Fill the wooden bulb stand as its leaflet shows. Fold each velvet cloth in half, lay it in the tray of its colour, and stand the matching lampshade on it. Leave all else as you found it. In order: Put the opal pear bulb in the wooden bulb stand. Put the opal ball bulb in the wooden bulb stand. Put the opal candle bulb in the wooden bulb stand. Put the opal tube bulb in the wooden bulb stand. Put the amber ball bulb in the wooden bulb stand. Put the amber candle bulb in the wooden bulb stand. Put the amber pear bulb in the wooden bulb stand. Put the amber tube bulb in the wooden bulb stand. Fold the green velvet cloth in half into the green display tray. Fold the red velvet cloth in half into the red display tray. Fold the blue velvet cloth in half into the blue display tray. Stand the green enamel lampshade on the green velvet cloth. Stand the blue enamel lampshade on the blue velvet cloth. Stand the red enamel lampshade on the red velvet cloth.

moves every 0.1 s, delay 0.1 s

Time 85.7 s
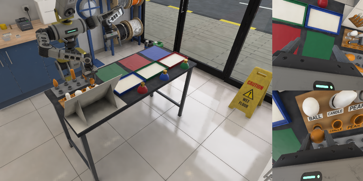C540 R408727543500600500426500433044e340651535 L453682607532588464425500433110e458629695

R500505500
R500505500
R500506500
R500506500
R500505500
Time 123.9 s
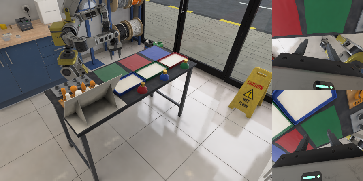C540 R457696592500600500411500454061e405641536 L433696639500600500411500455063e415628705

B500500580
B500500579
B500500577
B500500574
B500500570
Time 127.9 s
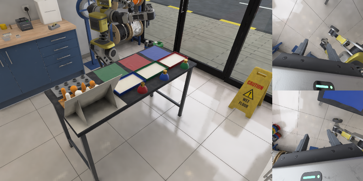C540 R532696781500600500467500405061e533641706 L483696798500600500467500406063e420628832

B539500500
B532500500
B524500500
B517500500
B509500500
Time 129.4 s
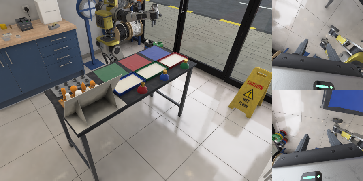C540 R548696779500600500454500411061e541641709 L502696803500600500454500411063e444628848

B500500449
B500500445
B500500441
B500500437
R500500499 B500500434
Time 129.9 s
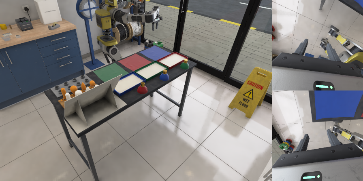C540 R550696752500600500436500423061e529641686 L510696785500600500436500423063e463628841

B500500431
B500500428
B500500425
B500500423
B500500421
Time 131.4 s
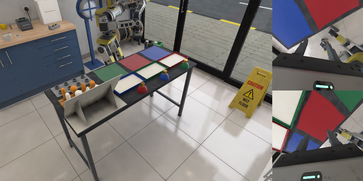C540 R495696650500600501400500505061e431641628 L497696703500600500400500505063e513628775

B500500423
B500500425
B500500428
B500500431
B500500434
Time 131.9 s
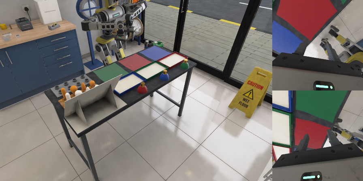C540 R461696634500600501406500533061e392641631 L478696683500600500406500534063e515628747

B500500437
B500500441
B500500445
B500500449
B500500454
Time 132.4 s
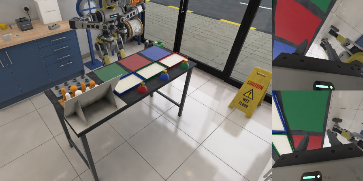C540 R431696628500600501416500554061e363641641 L460696672500600500416500554063e510628725

B500500459
R501500500 B500500463
B500500468
B500500474
L501500500 B500500479
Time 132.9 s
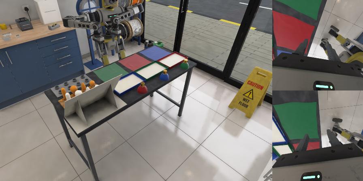C540 R413696628500600501425500566061e346641651 L447696667500600500425500566063e504628712

B500500484
R501500500 L501500501 B500500490
B500500495
hold
hold
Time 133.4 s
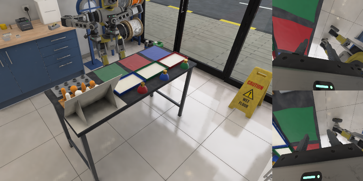C540 R407696628500600501428499569061e341641655 L443696666500600500428500569063e502628708

hold
B505500499
B517500497
B532500494
B544500492
B552500491
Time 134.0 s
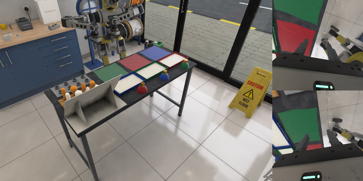C540 R410696620500600501429500570061e343641650 L447696658500600500429500570063e505628701

B556499491
B556499491
B551500492
B542500493
B529500495
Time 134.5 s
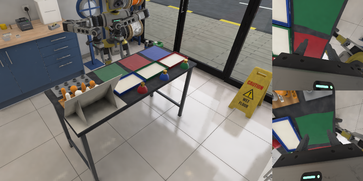C540 R420696594500600501431499572061e354641626 L458696630500600500431500572063e517628671

B514500497
hold
hold
hold
hold
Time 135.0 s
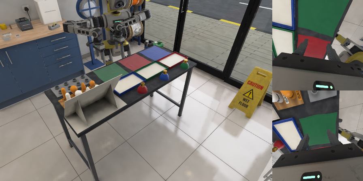C540 R421696590500600501431499573061e356641620 L459696626500600500432500573063e520628664

hold
hold
R499509500 L499509499
R499519500500501500500 L499519497500501500497
R498528501500502500500 L498528495500502500500
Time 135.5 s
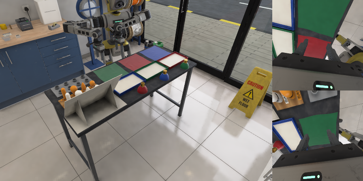C540 R421699589500600501432499573061e356642620 L459699625500600500432500573062e520629663

R497533501499502500500 L498534495500502500500
R497536500499502500500 L498537495500502500500e494518494
R498537500500503500500 L498537495500502500500
R498537501 L498537496499502500500
R498537501 L499537498
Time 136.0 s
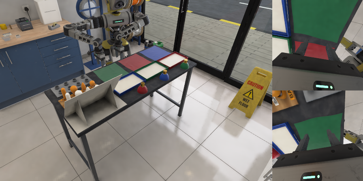C540 R420718590500600501435499576061e356648620 L458718623500600500435500576060e517639660

R499537500499501499500e506508496 L500537498
R500536500 L499536499
R500532500 L500532500
R500527500500500500500 L500527500e495514498
R500520500 L500520500
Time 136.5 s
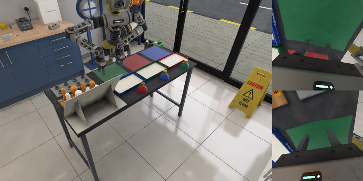C540 R419737590500600500436500577061e359653618 L458737622500600500435500576060e514651658

R500514500 L500514500
R500507500 L500507500
L500502500
hold
hold
R500501500 L500502500
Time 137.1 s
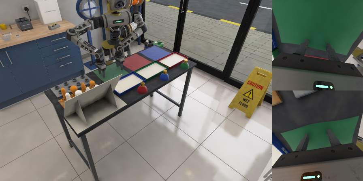C540 R420743590500600500436500577061e360656617 L458742622500600500435500576060e512655657

R500504500 L499505501
R500506500 L499506501
R500505500 L500504500
R500503500 L500503500
R500503500 L500503500
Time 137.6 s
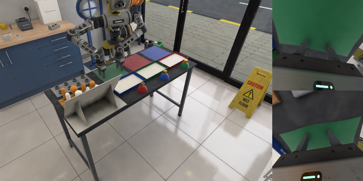C540 R420745590500600500436500577061e361657617 L458745622500600500435500576060e512656657

L500503500
L500502501
R500501500500500500497 L500503501
hold
R500502500
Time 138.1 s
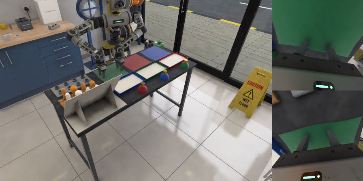C540 R419745590500600500436500577059e361657617 L458745622500600500435500576060e512657657

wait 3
R500502500500500500497 L500502500500501500495
hold
L500503501
R500503500500500500497
R500503500500500500494 L500503500500500500495
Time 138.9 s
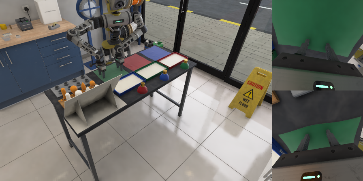C540 R419745590500600500436500577054e361657616 L458745622500600500436500577055e512657657

hold
L501502500
hold
R500502500500500500494 L501503499500500500494
hold
R500503499500500499497
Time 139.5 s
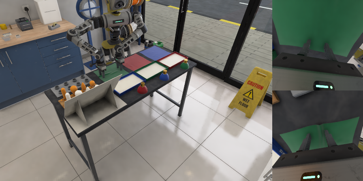C540 R420745590500600500436500577046e361657616 L457745622500600500436500577046e512657657

hold
R500503500500500500496 L501503500500500499494
hold
R500502499
hold
R500502499500500500494 L501503500500500500495
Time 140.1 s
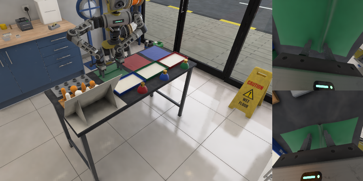C540 R419745590500600500436500577041e361657616 L457745622500600500436500577040e511657657

hold
hold
hold
R500503500500500500495 L501503499500500500494
hold
hold
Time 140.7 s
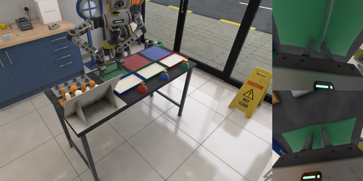C540 R420745590500600500436500577031e361657616 L457745622500600500436500577031e512657657

R500502500
R500502500500500499494 L501503500500500500494
hold
R500503500
hold
R500503499500500500494 L500502500500500500494
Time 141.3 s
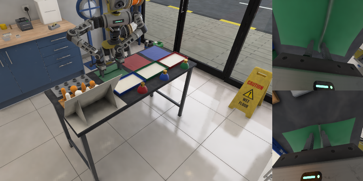C540 R420745590500600500436501577026e361657617 L458745622500600500436500577026e512657657

R500502499 L500503500
R500502499500500500500
hold
R500502499500500500494 L501503500500500500494
hold
hold
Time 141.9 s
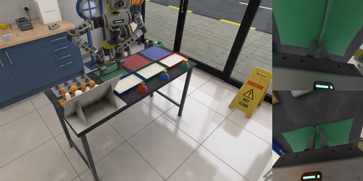C540 R420745590500600500436500577016e361657616 L457745622500600500436500576016e512657657

R500503499
R500503499500500500494 L501503500500500500494
R500502499
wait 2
R500503499500500500497 L501503499500500499497
L501503499500500499504
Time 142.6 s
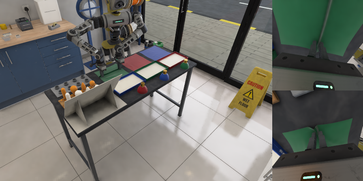C540 R420745590500600500436500576011e361657616 L457745622500600499436500576011e512657657

L501503499500500500500
hold
R500503500500500500495 L501503499500500500490
hold
hold
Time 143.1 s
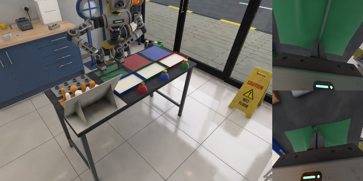C540 R420745590500600500435500576003e362657616 L457745623500600500436500576002e511657657

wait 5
R499503500500500499500 L502503499499500499500
R499503500498500498500 L502503499498500498500
R500503499498500498510 L503503497497500497513
R501503498499500499509 L505503495
R501503498500501500503 L503504496500500500511
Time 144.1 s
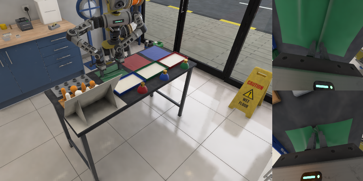C540 R420745590502600498435503576013e360657617 L458745622502600497436504576015e511656657

R502503497 L505503495
R502503496 L503504497
hold
R501503498501499500500 L502503498501500500500
R501503498503499502500 L502503498503500502500
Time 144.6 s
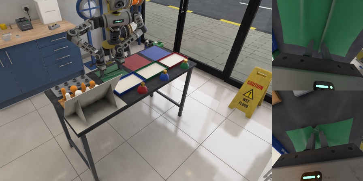C540 R420745589501600498436502577016e361658617 L459745621502600498436503576026e511657657

R501503498503500502500 L502503498503500503500
R501503498501500501500 L502503498501500501497
L502503498
hold
hold
L501503499500500500503
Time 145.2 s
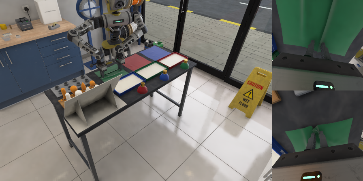C540 R421745589499600501436498576015e363658615 L459745620499600501436499576023e512658658

hold
hold
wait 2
R500503499500500500497 L501503499500500500496
R500504499 L501503500
R499504501500500500497 L499503502501500501495
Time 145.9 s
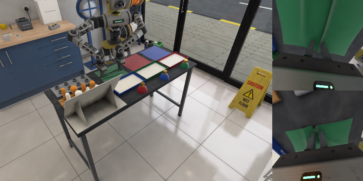C540 R421745589499600501436499576012e363658615 L459745620499600501436499576021e512658658

L498504502
R498503502 L497504503501500500495
R497504502 L497504504
R497504502501500501497 L496503505501500501495
R497504503 L496504505
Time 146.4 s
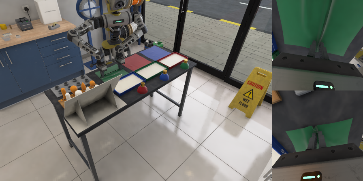C540 R421745589500600500436500576009e363658616 L459745620500600501435499576013e512658657

R497504503 L497504504501500501495
L496503505
R497504503 L496503505
hold
hold
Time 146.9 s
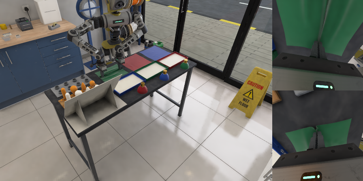C540 R421745589499600500436499576003e362658616 L458745621499600501435499576003e512658657

R497504503
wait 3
R497503503 L498502503
R497497503501500500500 L498497503500500500500
R497489502501499500500 L499489502
R499479500 L500479500
R500473500 L500473500
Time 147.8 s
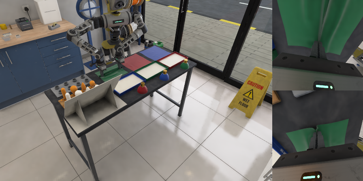C540 R420743590499600501435499576003e361657617 L458743622499600501435499576003e513657657

R500471500 L500471501
R499472500 L500471500e505480502
R500472500 L500472500e503479502
R500471500 L500472500
R500472500 L500472500
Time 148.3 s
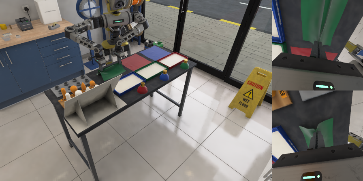C540 R420727590499600501435499576003e357652619 L458727622499600500435499576003e515647658

R501472499 L501471500
R504473499500500499500 L504472500
R508475500499500499500 L508475500499499499500
R516482499498500499500e509490495 L516482499498499498500
R525490498497500498500 L525490499497500497500
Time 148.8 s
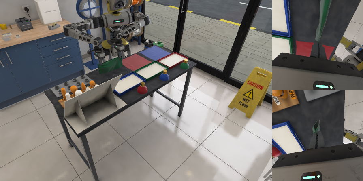C540 R421712590500600500435500576003e356647620 L460712622500600500435500576003e519638660

R529496498497500497500 L529497498497500497500e518490509
R530500499497499497500 L529500499497500497500
R529501498496499497500 L529501499497500496500
R530501498496500496500 L530501499496500496500
R530501499496500496500 L529501499496499497500
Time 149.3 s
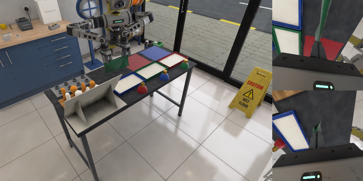C540 R437709589505600494434508575003e366645614 L475709622506600494435509576003e528634665

R529500498496500497500 L529500499497499497500
R529500498497500497500 L529501499497500496500
R530501499497499497500 L529501499496500496500e515494511
R530501498496499497500 L529500499496500497500e515494512
R529500498496500496500 L530500499497500497500e515496512
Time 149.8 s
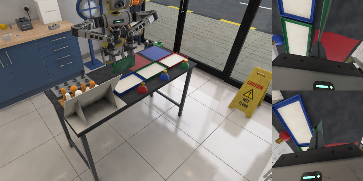C540 R453710588511599488435517574003e377645610 L491710621512598487435518574003e538632671

R529500498496500496500 L529501499497499497500e515496513
R529501499496500497500 L529501498496499496500
R529501499496500497500 L529500499496500496500
R530500499496499496500 L529500499496500497500
R530500498496499497500 L529501499497500497500
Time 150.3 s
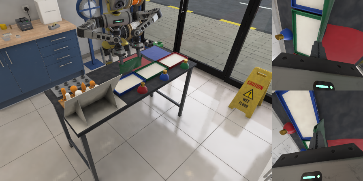C540 R470710588518597481436526572003e389646607 L507710621518596480436527572003e546630678

R529500498496500497500 L530501499497500497500
R529500498496500496500e522498500 L530500499496499497500
R529500499497500496500 L529500499496499496500
R529500498496500497500 L528500499496500496500e509497512
R530500498496499497500 L529500499497500497500
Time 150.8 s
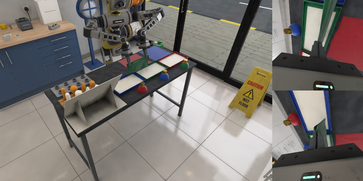C540 R486710587524594475438535570003e402646607 L524710620524593474438536570003e553631686

R530500499496499497500 L530500499497499497500
R529500499496500497500 L530501499496499497500
R529500499496500496500 L529500499496500497500
R529500498496500496500 L528500499496500496500
R529500498497500497500 L529500499496500496500e512511515
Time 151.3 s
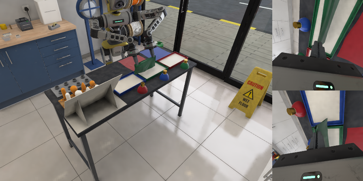C540 R503710586530590468440544567003e416648609 L540710620529590467440544567003e559631694

R529500499497499497500 L529500499497500497500e511512514
R529500499496499497500 L530500499497499497500
R528500498496500497500 L529500499496499496500
R526500498496500497500 L525500499496500497500
R522500499497500497500 L521500500497500498500
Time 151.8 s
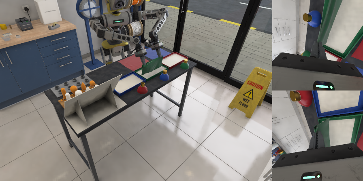C540 R519710585535586463442551563003e430650614 L556710619535585462442552563003e564636701

R516500500498500498500 L516500500498500498500e505509508
R511500500498500498500 L511500500499500498500e505511507
L506500500e502505503
R501500499
R500499499
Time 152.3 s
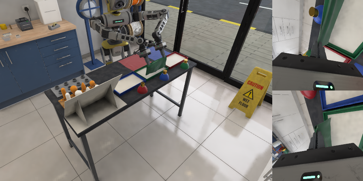C540 R527711585538583459444556561003e436652617 L564710619538583459444556561003e566639705

hold
hold
hold
hold
hold
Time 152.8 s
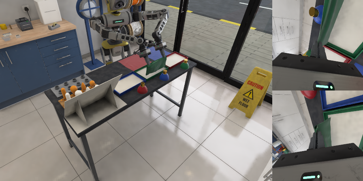C540 R527710585538583459444556561003e436652617 L564710619538583459444556561003e566639705

hold
hold
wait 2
R500504499 L501503499
R501508499499500500500 L501507499499500500500
R501511498498500499500 L501511498498499499500
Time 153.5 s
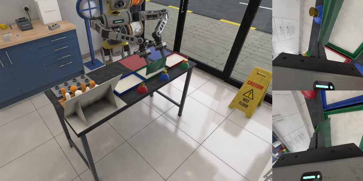C540 R527711585538583459444556561003e436653617 L564711619538583459444556561003e566639705

R501513498498500499500 L501513499
R499513501498500499500 L499513501498500498500
R497511504498500498500 L496512504498500498500
R494511506498500498500 L494510506498500498500
R493510507498500498500 L493509507498500498500
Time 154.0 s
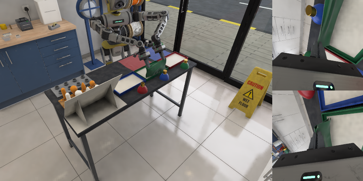C540 R527717585540581456445559559003e435656617 L564717619540581457445559559003e567643704

R493510508498500498500 L493509507498500498500
R493509508498500498500 L494510508498500499500
R493509508 L493510508498500499500
R493509507499500499500 L493509508498500498500
R493509507498500499500 L493509508498500498500
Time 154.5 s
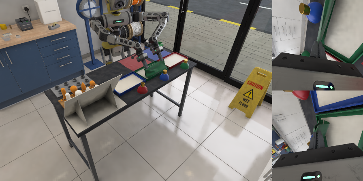C540 R523723590543578454447563557003e431658615 L560723623543578453447563557003e567646705

R493509508498500499500 L493509508
R492509508498500498500 L493509508499500499500
R492510508 L493510508498500498500
R493510508499500499500 L493509508498500498500
R494509507498500499500e497503499 L493509508499500499500e501513503
